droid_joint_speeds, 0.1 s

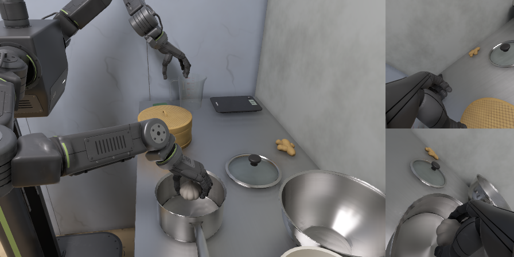R joints 70 79 -85 117 -128 52 -129, 492 -340 82, 0 0 -100, 100 0 0, 44, tips 13 11 104, 18 67 105, 3 68 105, -10 64 102, -23 63 91. L joints 131 24 -120 116 81 -69 101, 493 54 250, 0 0 -100, -98 -17 0, 60, tips 12 -3 104, 18 -75 105, 3 -75 106, -10 -76 102, -23 -75 91. Torso joints 788. Camera 405 -885 570, 14 86 -49, 99 -15 2

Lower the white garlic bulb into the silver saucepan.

[-0.02, -0.12, -0.35, -0.17, -0.35, -0.27, 0.28, 0.64, 0.000, 0.000, 0.000, 0.000, 0.000, 0.000, 0.000, 0.000, 0.000, 0.000, 0.000, 0.000, 0.000, 0.000, 0.000, 0.00, 0.00, 0.00, 0.01, -0.01, 0.00, 0.01, 0.25, 0.000, 0.000, 0.000, 0.000, 0.000, 0.000, 0.000, 0.000, 0.000, 0.000, 0.000, 0.000, 0.000, 0.000, 0.000, 0.004]
